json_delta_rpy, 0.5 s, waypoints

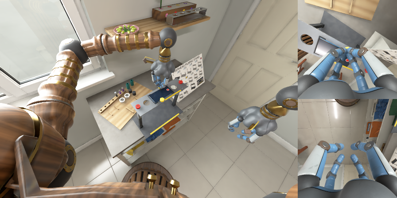R 426 -410 249, 0 0 -100, 100 2 0, 38, tips 0 -29 179, 28 0 179, 0 29 178, -28 0 179. L 617 45 316, 1 2 -100, 83 56 2, 7, tips 0 12 180, 9 -1 180, 0 -14 181, -8 -1 180. Base. Camera 109 13 811, 60 13 -79, 21 -98 0

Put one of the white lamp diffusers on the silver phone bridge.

{"right": {"position": {"x": -0.2, "y": 0.1, "z": 0.2}, "thumb": {"thumb_x": 0.0, "thumb_y": -0.2, "thumb_z": 0.1}, "index": {"index_x": 0.6, "index_y": 0.0, "index_z": -0.5}, "middle": {"middle_x": 0.0, "middle_y": -0.5, "middle_z": -0.5}, "ring": {"ring_x": 0.5, "ring_y": 0.0, "ring_z": -0.4}}, "left": {"position": {"x": 0.2, "y": 21.6, "z": 15.9}, "rotation": {"roll": 0.0, "pitch": -0.1, "yaw": 0.0}, "grip": 0.00, "thumb": {"thumb_x": 0.0, "thumb_y": -5.1, "thumb_z": -3.1}, "index": {"index_x": -5.8, "index_y": -0.1, "index_z": -3.3}, "middle": {"middle_x": 0.0, "middle_y": 8.0, "middle_z": -4.0}, "ring": {"ring_x": 5.9, "ring_y": 0.0, "ring_z": -3.0}}}
